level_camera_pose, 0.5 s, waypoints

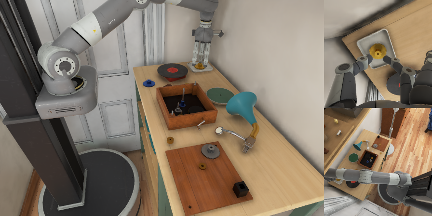R 232 482 1092, 0 100 0, -22 0 -97, 29, tips 0 -27 176, 30 125 156, 0 25 178, -30 125 157. Base. Camera 550, 0 62 78, 100 -1 0
R558621523500600500478500403029t500500500i500500500m500500500r500500500 B500500500

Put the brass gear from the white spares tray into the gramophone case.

R558629523500600500477500403029
